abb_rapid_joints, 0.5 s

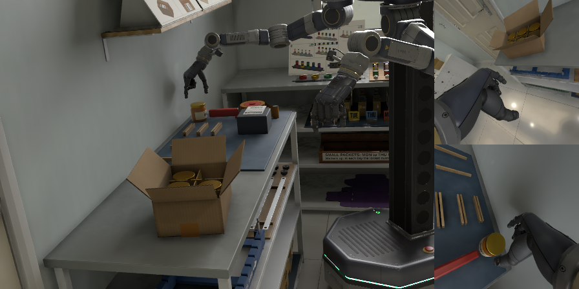R joints 53 74 -70 46 81 -59 -29, 647 -444 132, 0 0 -100, 97 24 0, 56, tips 15 -2 124, 15 95 125, 6 44 74, -10 40 66, -22 39 60. L joints 82 72 -67 86 63 -73 10, 499 497 210, 0 0 -100, -98 -22 0, 51, tips 15 -2 125, 15 -92 126, 6 -44 74, -10 -40 66, -21 -39 60. Torso joints 549. Base. Camera 1131 1729 668, -23 -91 -33, -95 28 -11
T_ROB_R: MoveAbsJ [52.7,73.9,-70.0,45.6,81.4,-58.6,-28.5], vmax, fine, tool0;
T_ROB_R: g_MoveTo 56.4;
T_ROB_R: Set_thumb [15.0,-2.0,124.1];
T_ROB_R: Set_index [14.6,95.3,125.4];
T_ROB_R: Set_middle [6.3,43.6,74.3];
T_ROB_R: Set_ring [-10.0,40.5,66.3];
T_ROB_R: Set_little [-21.5,39.3,59.6];
T_ROB_L: MoveAbsJ [81.8,71.5,-67.3,86.5,62.9,-73.3,9.7], vmax, fine, tool0;
T_ROB_L: g_MoveTo 51.3;
T_ROB_L: Set_thumb [15.2,-1.6,124.7];
T_ROB_L: Set_index [15.2,-92.2,125.6];
T_ROB_L: Set_middle [6.1,-43.6,73.9];
T_ROB_L: Set_ring [-9.8,-40.5,65.7];
T_ROB_L: Set_little [-21.2,-38.8,59.8];
Set_torso [549.2];
Set_base [0.0,0.0,0.0];

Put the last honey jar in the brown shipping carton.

T_ROB_R: MoveAbsJ [51.9,70.6,-70.1,43.9,80.0,-55.6,-29.9], vmax, fine, tool0;
T_ROB_R: g_MoveTo 48.3;
T_ROB_R: Set_thumb [15.2,3.8,124.1];
T_ROB_R: Set_index [14.6,91.0,125.7];
T_ROB_R: Set_middle [6.4,43.6,74.1];
T_ROB_R: Set_ring [-9.9,39.5,66.3];
T_ROB_R: Set_little [-21.1,39.3,59.0];
T_ROB_L: g_MoveTo 51.6;
T_ROB_L: Set_thumb [15.2,-1.3,124.6];
T_ROB_L: Set_index [15.2,-92.3,125.6];
T_ROB_L: Set_middle [6.1,-43.3,73.3];
T_ROB_L: Set_ring [-9.8,-40.6,65.7];
T_ROB_L: Set_little [-20.6,-38.9,59.3];
Set_base [0.1,0.2,0.0];
